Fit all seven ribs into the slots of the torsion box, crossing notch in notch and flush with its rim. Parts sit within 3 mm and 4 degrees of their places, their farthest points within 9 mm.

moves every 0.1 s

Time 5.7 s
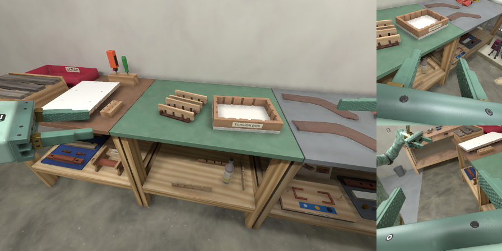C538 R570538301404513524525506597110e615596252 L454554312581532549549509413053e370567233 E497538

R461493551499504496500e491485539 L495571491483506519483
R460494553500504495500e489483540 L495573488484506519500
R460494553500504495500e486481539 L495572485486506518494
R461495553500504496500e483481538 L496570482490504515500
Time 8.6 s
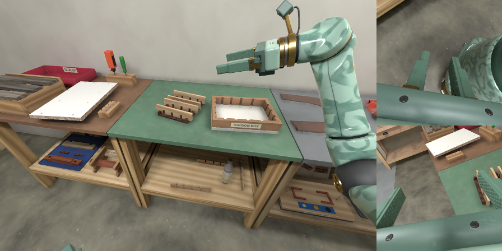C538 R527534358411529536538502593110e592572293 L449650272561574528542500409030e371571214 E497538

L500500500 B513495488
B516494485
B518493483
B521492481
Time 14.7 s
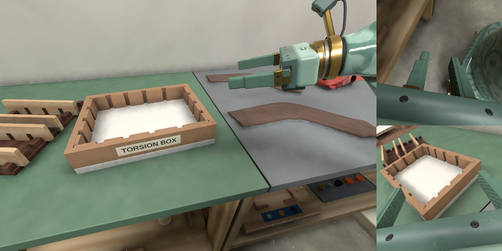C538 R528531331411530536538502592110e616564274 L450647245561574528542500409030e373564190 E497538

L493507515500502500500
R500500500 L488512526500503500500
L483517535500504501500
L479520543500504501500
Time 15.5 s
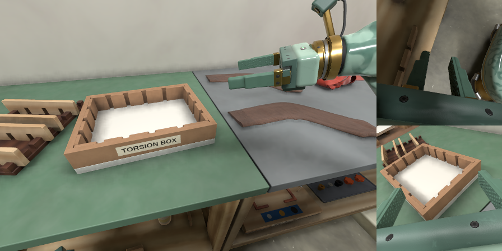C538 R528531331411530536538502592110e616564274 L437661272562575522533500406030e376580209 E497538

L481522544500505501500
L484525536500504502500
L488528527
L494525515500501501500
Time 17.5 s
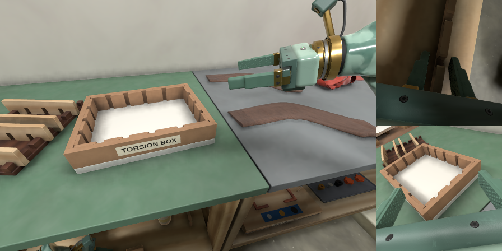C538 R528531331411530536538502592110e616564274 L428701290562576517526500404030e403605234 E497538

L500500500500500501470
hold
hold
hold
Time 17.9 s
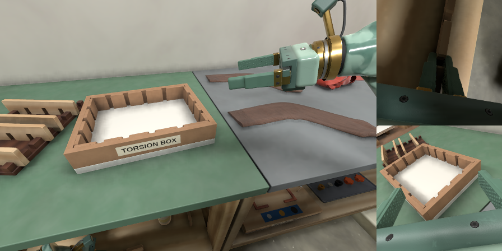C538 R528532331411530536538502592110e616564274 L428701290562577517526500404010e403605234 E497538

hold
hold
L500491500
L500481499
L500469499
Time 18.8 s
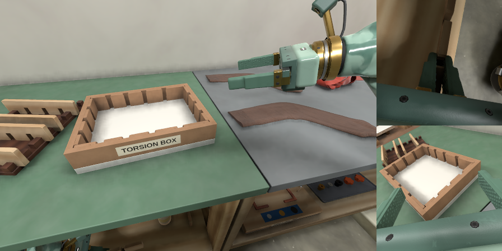C538 R528532331411529536538502592110e616564274 L433679287562577515524501403010e388596222 E497538

L539462479500508499500
L546467475500509500500
L550469473500510500500
L552470472500511499500
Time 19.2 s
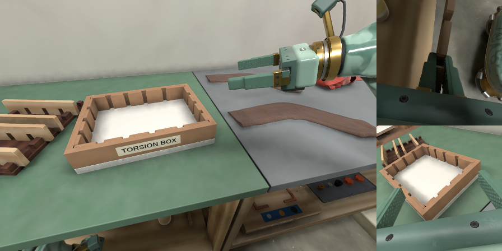C538 R528532331411529536538502592110e616564274 L453665277563577507510501401010e383590219 E497538

L554470471499511499500
L553471469499510499500
L553472469500510500500
L553472469500510500500
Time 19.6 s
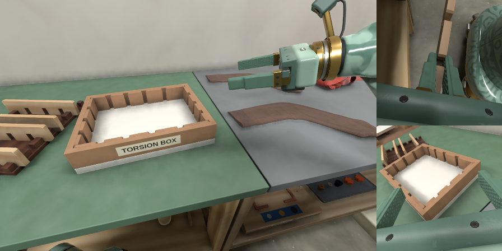C538 R528532331411529536538502592110e616564274 L475653264563577498496501400010e385593221 E497538

L552472469500511500500e521521510
L552472468500511500500
L551473468500510500500
L546475472500509500500
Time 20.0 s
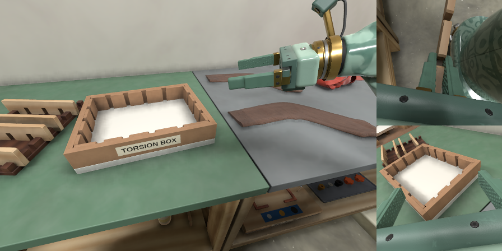C538 R528531331411529536538502592110e616564274 L497641251562577488481500402010e396602226 E497538

L540478475499508499500
L530484481499506499500
L520489487500504500500
L509494494
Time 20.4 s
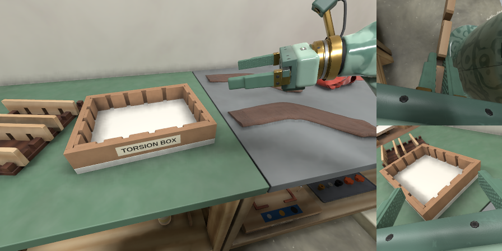C538 R528531331411529536538502592110e616564274 L507635244562577483474500403010e406607233 E497538

L503498498
hold
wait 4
L499500499
hold
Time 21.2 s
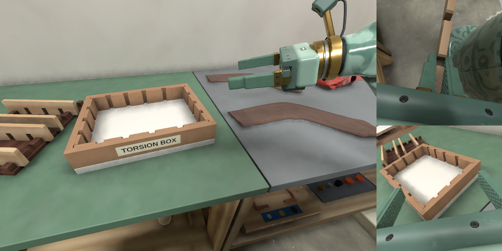C538 R528531331411529536538502592110e616564274 L508635244561577483474500404010e407608233 E497538

hold
hold
R500497499 L500498500
R500492498e502490496 L500493500e498490504
R500484497e503480493 L500486500501500500500e497480506
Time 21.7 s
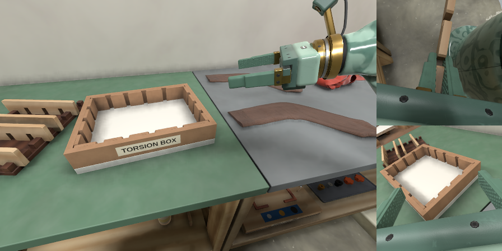C538 R528531331411529536538502592110e616562274 L508635244562577483474500404010e407606234 E497538

R501477496501500500500e502473492 L500479499e497472505
R500474498e500471493 L500475499e497470505
R500472499e499469494 L499472500e497469506
R500474499e499472494 L499475500e498471503
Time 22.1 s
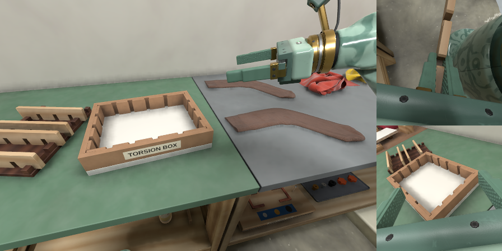C538 R528530335411529536538501593110e616559276 L508635249562577484474501404010e405603241 E497538

R500477499e498475493 L500477500e499473500
R500478499e498475493 L500477500e499473500
R500479499e498475493 L500478500e499473499
R500479500e498475493 L500479499e499473499
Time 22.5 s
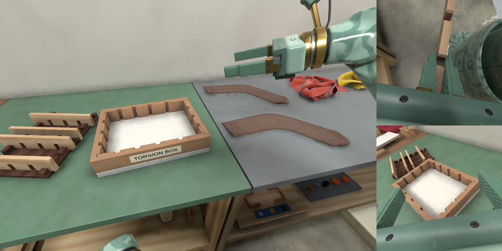C538 R528530341411529536538501593110e615559280 L507634256562577484474501404010e405602248 E497538

R500480500e498476493 L500480499e499473499
R500478500e498475494 L500478500e499473499
R500478500e498475494 L500477500e499473499
R500479500e498476494 L500478500e499473499
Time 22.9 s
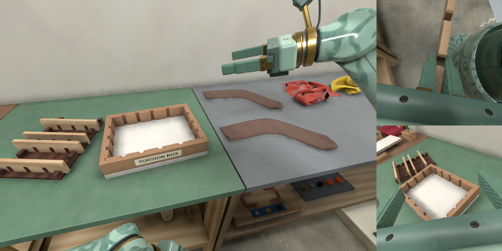C538 R527530346411529536538501593110e613558282 L507635261562577484474501404010e404600252 E497538

R500481500e498476494 L500480499e499473499
R500482501e498476494 L500481499e499473499
R500486501e498478493 L500484500e499474498
R500492501499500500500e499485494 L499490500e500480498
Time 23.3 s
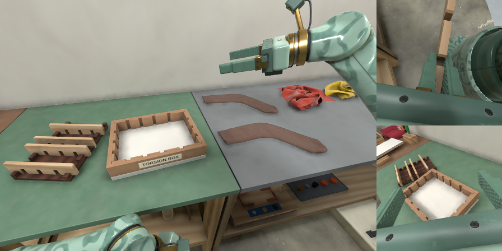C538 R527532352411529536538501593110e612557285 L507636265562577484474501404010e404598257 E497538

R500498501e500493497 L500496499499500500500e499490500
hold
L500499501
hold
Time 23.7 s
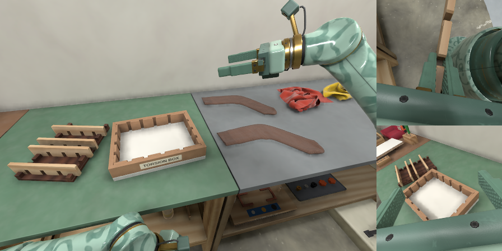C538 R527534353411529536538502593110e612557285 L507638266562577483474500404010e404598257 E497538

hold
R500499499 L498489502500499500500
L495478505500498500500
L491463510500496500500
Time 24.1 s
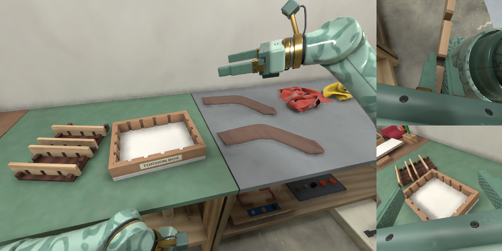C538 R527534353411529536538502593110e612557285 L506633267562577484475500403010e402596259 E497538

L488452515500494500500
L485443521501493499500
L484440526500492499500
L482441533500491500500
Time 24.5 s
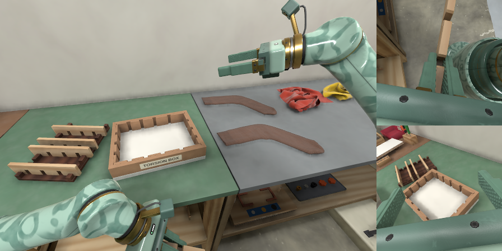C538 R527534353411529536538502593110e612557285 L500611276564577491485500401010e397587265 E497538

L481445539500491500500
L481452547500491499500
L481460554500490499500
L481469560500490500500
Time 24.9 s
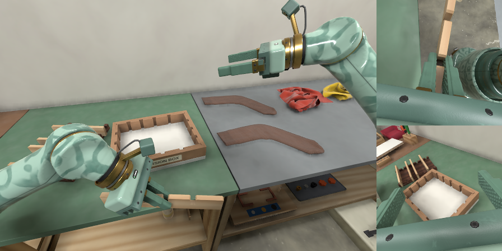C538 R527534353411529536538502592110e612557285 L492591296564577499499500400010e394575271 E497538

L482477564500491500500
L483483566501491500500e509487515
L483487568501491500500
L483491568501491500500
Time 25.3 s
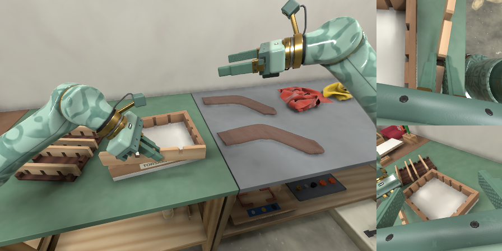C538 R527534353411529536538502592110e612557285 L485584320564577506510500400010e397568278 E497538

L484494569501491500500
L485498567501492500500
L486501564501492500500
L488505558501492501500
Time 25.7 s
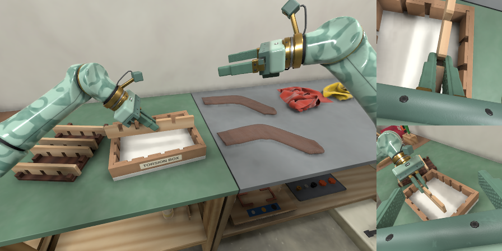C538 R527534353411530536538502592110e612557285 L478582352564576513522499402010e406561286 E497538

L490508550502493501500
L493510536502495501500
L495512522
L497509510
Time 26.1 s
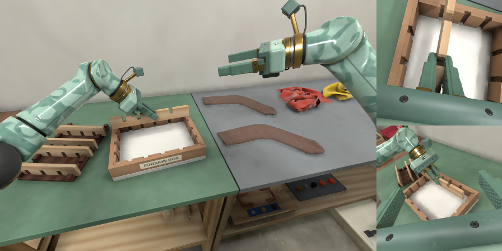C538 R527534353411530536538502592110e612557285 L475587368562576518529500404010e416557291 E497538

hold
hold
hold
L501502498
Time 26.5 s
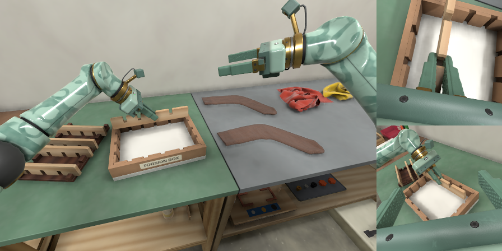C538 R527534353411529536538502593110e612557285 L475588369562577519529501404010e417557291 E497538

L501505497
L501509498
L500511499
L500511499
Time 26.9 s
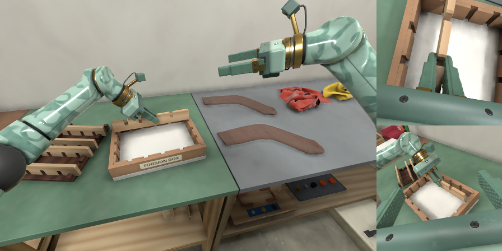C538 R527534353411529536538502593110e612557285 L475591368562577519529501404010e416559291 E497538

L500510499
L500510499
L500515499
L500523500
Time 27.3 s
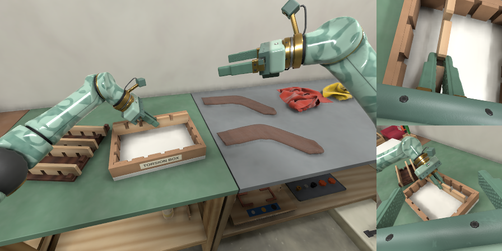C538 R527534353411529536538502593110e612557285 L475596368561577519529501404010e416562291 E497538

L501519500
L500512499
L500507499
L500504500
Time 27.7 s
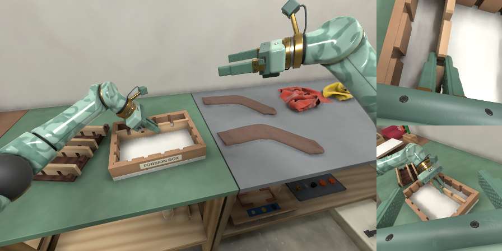C538 R527534353411529536538502593110e612557285 L475602368561577519529501404010e417565290 E497538

L500505499
L500505499
L500505499
hold
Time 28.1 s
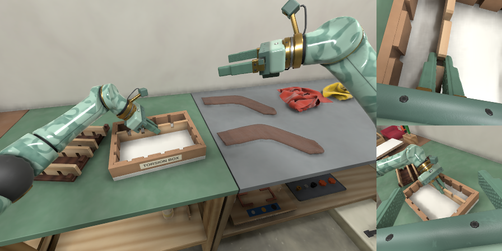C538 R527534353411529536538502593110e612557285 L475603368561576519529501404010e417565290 E497538

L500506499
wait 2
R505495495500502499500 L500503499499500500520
R513490489499504498500 L500500499
R523483480498507497500
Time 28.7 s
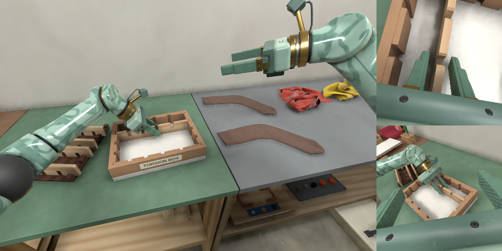C538 R530532351413531538541502591110e615556283 L475604368561577519529500404030e418565289 E497538

R531478472498509496500 L500494499
R537475466498511496500 L500488499
R541476463498511497500 L500479498e498494501
R543477461499511498500 L499468491500501500500
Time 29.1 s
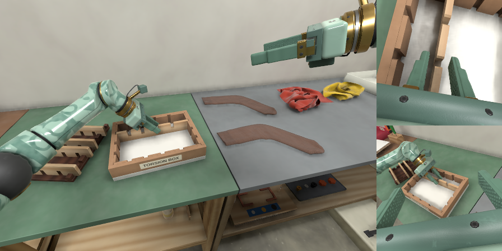C538 R542524340420536548553502585110e627549271 L475601368561577519529500404030e417564290 E497538

R542479460499511499500 L498463480500504500500
R539481462500510500500 L495471462500508499500
R534484466500508501500 L493484444500512498500
R525489474500506501500 L491495433500514498500
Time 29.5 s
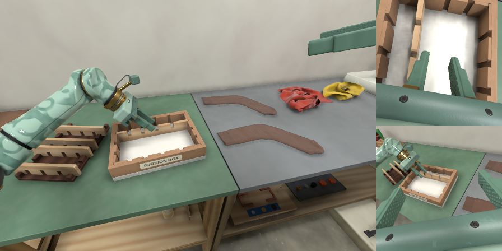C538 R561515323430536561566502575110e638543251 L473587353564576513519501402030e405563285 E497538

R517493483500504501500 L491499429499515499500
R508496492 L491502428499516499500e466512467
R503499497500500500500 L491505428499516498500
L491509428499516498500
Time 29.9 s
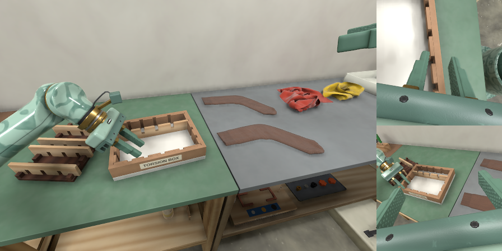C538 R566513318432536564569503572110e640541243 L469588324566575500498501400030e390567271 E497538

L491511428498516498500
L490514429498516498500
L490517430499516498500
L489522431499515498500
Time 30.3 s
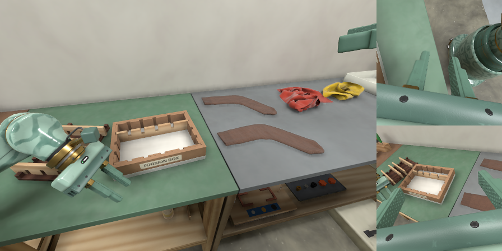C538 R566513318431536564569503573110e641541242 L465593295566573485477501403030e378568254 E497538

L489528433499514498503
L488535438498513499500
L488542444498512499503
L487548449499511499500
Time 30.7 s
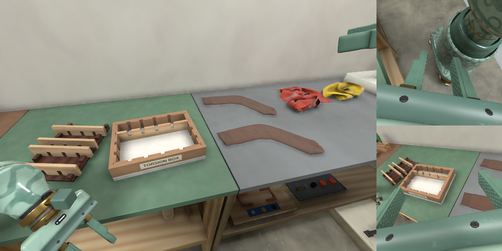C538 R566513318431536564569503573110e641541243 L461607269564572471459500409035e371565237 E497538

L487552453500509499500
L487555458500508500500
L487556462499507500505
L487554468499506501500
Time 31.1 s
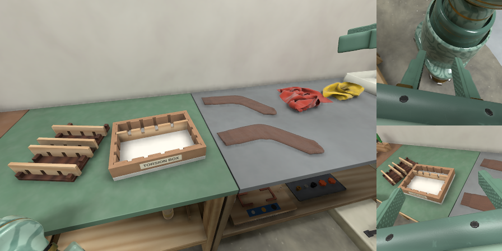C538 R566513318432536564569503573110e641541243 L455630250561570464448500414040e369565228 E497538

L489548473500505501500
L492536481500504501500
L495523488500503500500
L497511495
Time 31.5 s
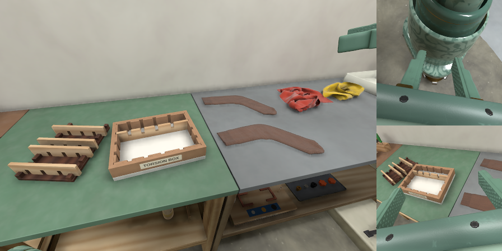C538 R566513318432536564569503572110e641541243 L452646242559570460443500418040e371570226 E497538

L498504498
hold
L500499500
hold
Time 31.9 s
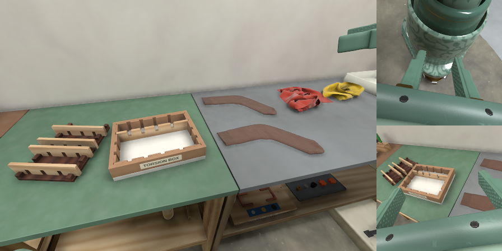C538 R566513318432536564569503572110e641541243 L451647241559570460443500418040e371570226 E497538

hold
hold
L501499500
hold
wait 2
